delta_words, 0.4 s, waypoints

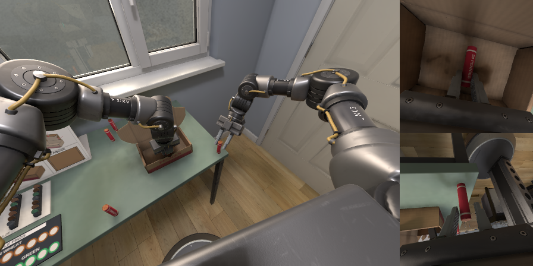R 94 522 403, -42 74 -52, 78 0 -63, 32. L -154 554 385, -13 97 21, 85 0 52, 19. Base. Camera 1386, 0 74 67, 100 0 0

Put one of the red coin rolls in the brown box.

R away 1 close 10 L down 12 near 1 tipnear 2 tipright 1 open 15 B500500500
